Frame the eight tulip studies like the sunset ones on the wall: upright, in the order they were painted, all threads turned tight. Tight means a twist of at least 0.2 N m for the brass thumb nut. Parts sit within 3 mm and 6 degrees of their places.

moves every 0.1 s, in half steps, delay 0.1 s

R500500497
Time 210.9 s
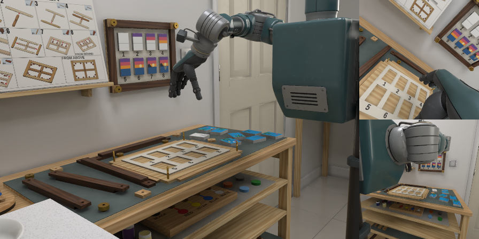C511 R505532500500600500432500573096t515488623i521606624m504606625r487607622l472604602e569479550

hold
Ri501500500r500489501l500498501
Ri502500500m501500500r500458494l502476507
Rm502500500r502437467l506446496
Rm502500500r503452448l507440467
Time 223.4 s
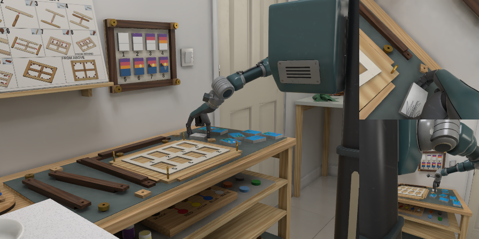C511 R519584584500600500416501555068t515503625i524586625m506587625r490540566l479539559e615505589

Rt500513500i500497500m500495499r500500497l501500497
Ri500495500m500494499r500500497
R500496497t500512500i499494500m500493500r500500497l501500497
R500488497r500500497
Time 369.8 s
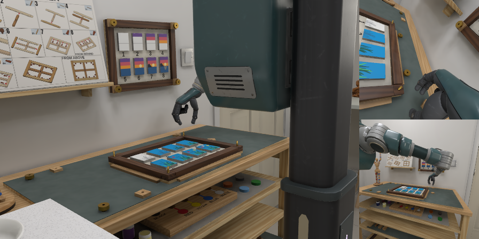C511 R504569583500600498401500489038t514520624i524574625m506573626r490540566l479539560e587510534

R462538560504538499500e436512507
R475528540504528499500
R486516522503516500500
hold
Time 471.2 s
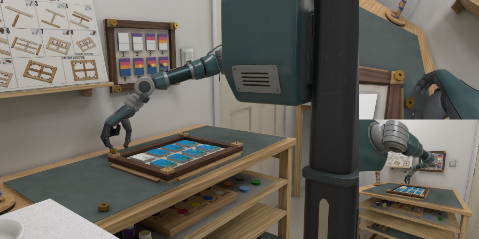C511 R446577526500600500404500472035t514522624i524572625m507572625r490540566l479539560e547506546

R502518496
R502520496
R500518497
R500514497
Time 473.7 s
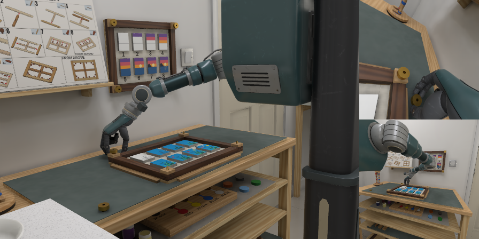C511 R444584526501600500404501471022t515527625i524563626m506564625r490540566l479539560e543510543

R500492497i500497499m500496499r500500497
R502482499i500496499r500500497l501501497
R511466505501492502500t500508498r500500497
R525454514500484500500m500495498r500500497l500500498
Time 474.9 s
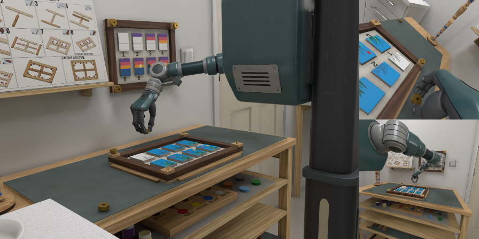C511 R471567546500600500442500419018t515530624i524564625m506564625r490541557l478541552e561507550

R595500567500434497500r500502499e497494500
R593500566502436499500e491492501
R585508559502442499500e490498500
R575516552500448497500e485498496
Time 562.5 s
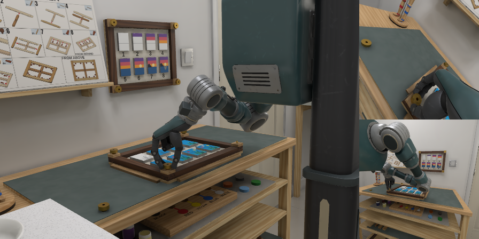C511 R491574466500600500405500532019t516529625i524564626m506563626r490543556l478542551e558551524

R502500499500414500500t499498500i500502500m500502500e537432572
R502500499500404500500t500498500i500502500m500502500
R502500499500402500500t500497499i500503499m500503499
R499498498498402501500t500498499
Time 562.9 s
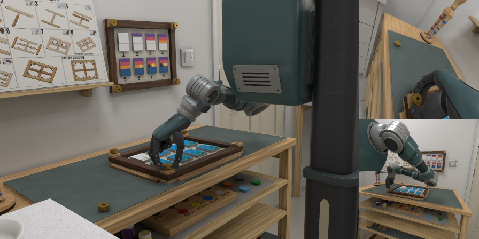C511 R492574466500600501403500478024t515527625i524567626m506566626r490543556l478542551e564539537

R499498498497402500500t500499500
R499498498499402498500i500502500m500501500r500499502l500499501
R496498498500402500500i500501500r500498504l500498504
R496498498498402501500i499500500r500497505l501497504
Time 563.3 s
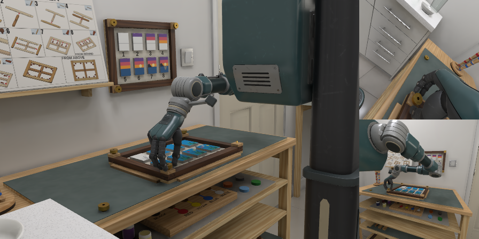C511 R492574466500600501440501420028t515525624i524569625m506569625r490543556l478542551e561523545

R498500497499402498500r500499506l501499505
R500500497499402498500
R501498494500402500500r500501503l500500503
R499498496500402500500r500500502
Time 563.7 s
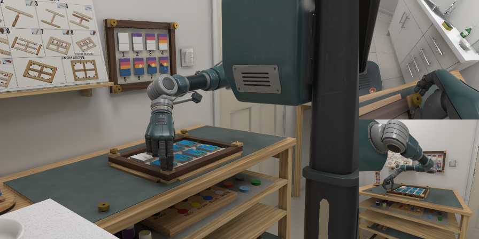C511 R491574466500600500507500400028t515525624i523569625m506569625r490541563l479540557e547519542

R499500496500402500500l500500502
R500500497502402499500r500499501
R500500497502402499500e425480448
R500500497503402500500r500500501
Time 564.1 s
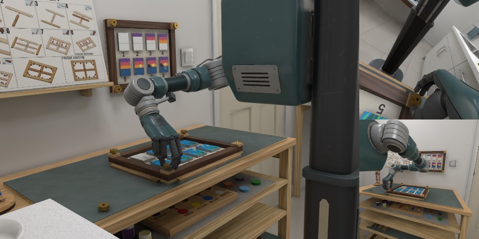C511 R491574466500600499570499428028t515525624i523569625m506569625r490540565l478539559e532518533

R500500497501402502500
R500500497500402500500e442468451
R500500497502406499500
R500500497503418500500e469500461
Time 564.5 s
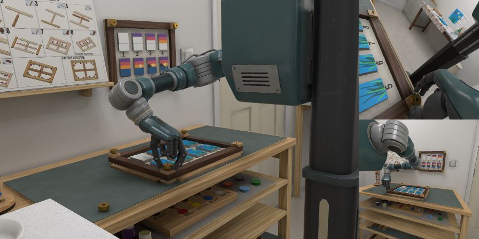C511 R491574466500600499600500492028t515525624i523569625m506569625r490540566l478540559e519513522

R500500497500436500500e488522474
R502500499500464500500
hold
hold
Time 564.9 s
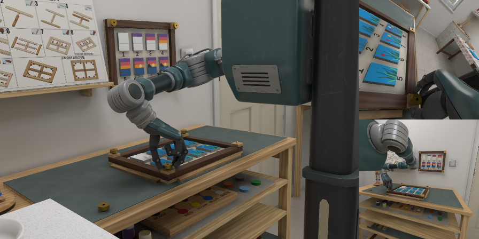C511 R491574466500600500593500537028t515525624i523569625m506569625r490540566l478540559e515514517

Rt500501500i500499500
Rt500505500i500495500m500496500
hold
Rt500504500i500495500m500496500
Rt500499500i500495500m500496500
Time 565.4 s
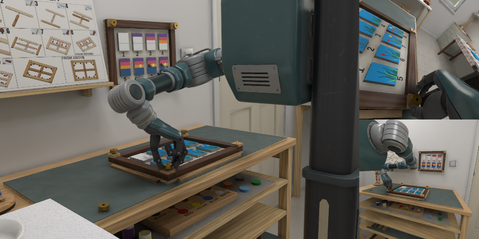C511 R491574466500600500593500538022t515528625i523565625m506566625r490540566l478540559e514514517

Ri501500500m500496500
Ri500501500m500495500
Rt500507498i499496499m500499499
Rt501513497i499493498m500497498r500500497l501500498
hold
R500500497500502500500t501512497i499494498m500496498r500500497l501500497
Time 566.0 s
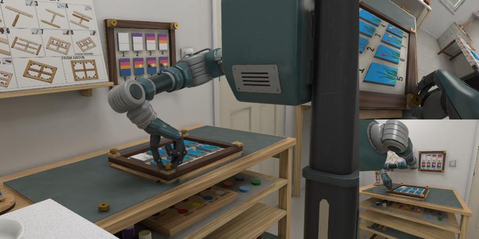C511 R491574466500600500593500538019t515529624i524563625m506563625r490540565l479540559e514514517

R502500499500530500500i499493498r500500497
R500500500500568500500t500512497m500495498r500500497l500500498e519500526
R500500500500592500500t501512497r500500497l500500498e522472541
R500500500500600500500t502514496i499493498r500500497l500501498e531472549
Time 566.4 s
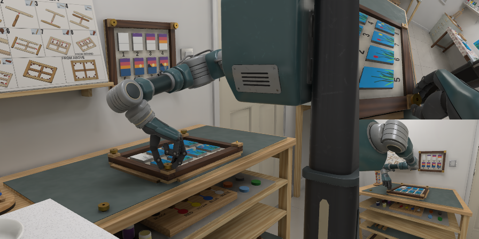C511 R491574466500600500599500515018t514529624i524563625m506563625r490540561l479540556e516514519

R502500499498600501500t503515496i498492498m500493498l500501498
R502500499498600501500t504516495i498491497m500492497r500501497l500501498e567530555
R502500499498602501500l500501498
R502500499500602500500l500501498
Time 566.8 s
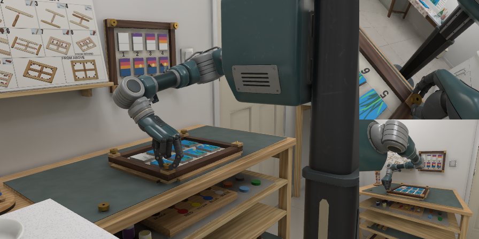C511 R491574466500600500584500446018t514530624i524563625m506563625r490541558l479541553e526513530

R500500500500600500500r499501499e579512551
R502500499500600500500
R502500499500600503500
R502500499500600503500t504516495r500502499e577496538
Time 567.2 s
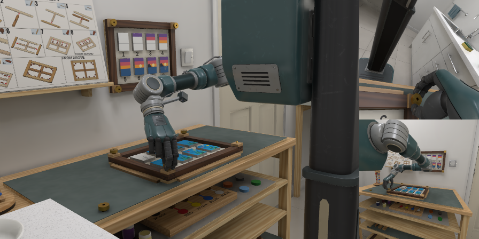C511 R491574466501600500527500404017t514530624i524563625m506563625r490542556l478542551e542517540

R502500499501600502500
R500500497500596500500e567530513
R502500496500594500500e571576493
R503500498501596502500
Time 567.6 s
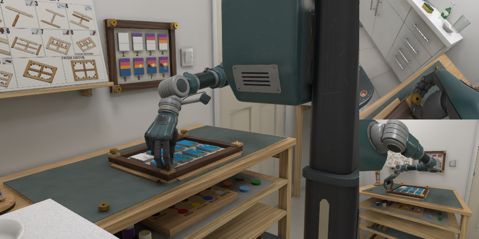C511 R491574466500600500457500410017t515530624i524563625m506563625r490543556l478542551e556518546

R502500496501598502500e540576471
R500500497501600502500
R500500497501602502500
R499500496503602500500
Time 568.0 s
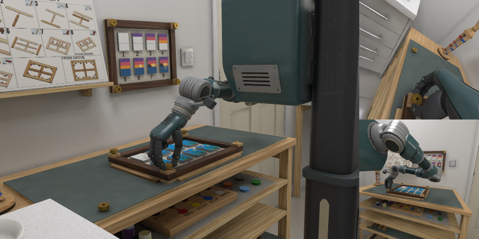C511 R491574466500600499409500458017t515530624i524563625m506563625r490543556l478542551e566535540

R499500496503594500500
R500500497503584500500
R500498497503560500500e467538448
R500498497503530500500
